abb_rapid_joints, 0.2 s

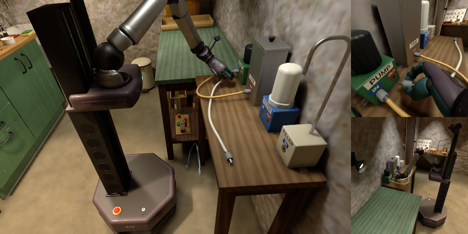R joints -32 57 10 90 94 -58 12, 609 232 853, 63 14 -76, 25 -97 3, 15, tips 15 33 124, 24 61 125, 7 64 126, -10 43 56, -22 42 51. Torso joints 680. Base. Camera 333 -790 1402, -3 78 -62, 100 -2 -7
MoveAbsJ [-32.1,56.9,9.9,89.8,94.2,-58.3,11.8], vmax, fine, tool0;
g_MoveTo 14.9;
Set_thumb [14.7,32.5,123.9];
Set_index [23.8,60.9,124.9];
Set_middle [6.9,63.9,125.6];
Set_ring [-10.4,42.7,55.8];
Set_little [-22.0,42.0,50.8];
Set_torso [680.1];
Set_base [0.0,0.0,0.0];

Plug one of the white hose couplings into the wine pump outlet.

MoveAbsJ [-32.0,60.8,11.9,80.2,104.4,-66.2,8.9], vmax, fine, tool0;
g_MoveTo 0.1;
Set_thumb [20.6,56.2,115.0];
Set_index [21.8,50.4,121.3];
Set_middle [5.8,49.4,118.6];
Set_ring [-10.6,42.7,55.7];
Set_little [-21.3,41.1,51.4];
